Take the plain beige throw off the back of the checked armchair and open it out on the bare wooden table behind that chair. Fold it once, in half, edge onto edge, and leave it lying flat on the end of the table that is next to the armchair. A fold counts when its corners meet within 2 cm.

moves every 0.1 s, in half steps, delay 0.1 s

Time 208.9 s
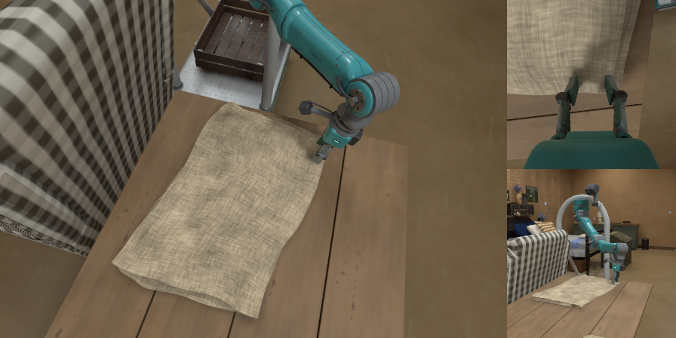C563 R549652347484598507538500593045

hold
R500484502
R498470502500500502503
R490460505503492512500
R479460508506484523509
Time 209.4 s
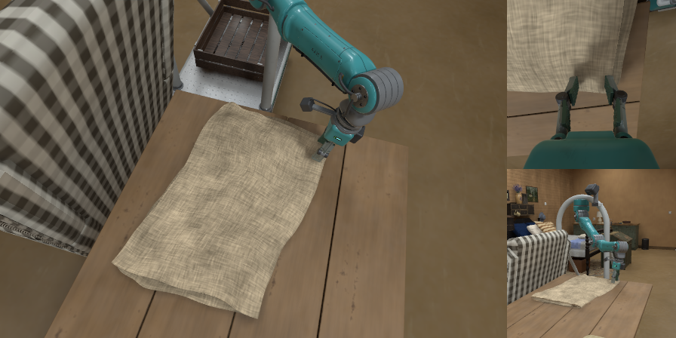C563 R549648347482598507537500593045

R473460508508478533500
R467458510509474541514
R465458511511472545500
R467460510509472543500
R479472506506482527500
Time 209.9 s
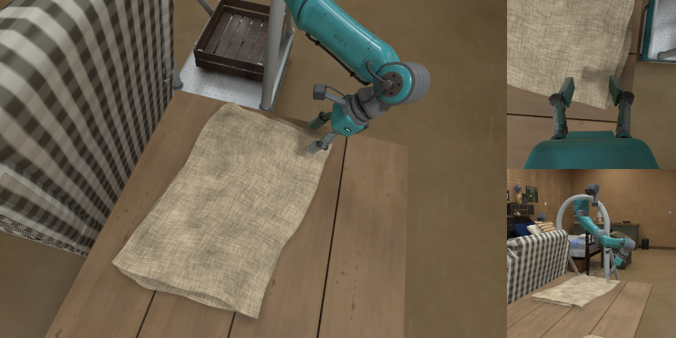C563 R541638349449585507515501599060

hold
hold
hold
R491496507495484510521
R485494515493468518500
